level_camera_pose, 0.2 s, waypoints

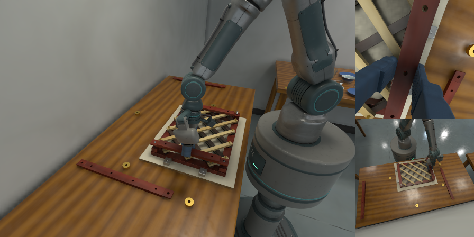R 40 497 519, -4 99 -13, -36 -13 -92, 29. Base. Camera 576, 1 56 83, 100 -2 0
R510624380496599487464487408029 B500500500

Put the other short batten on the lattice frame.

R510626380495599488464487407019
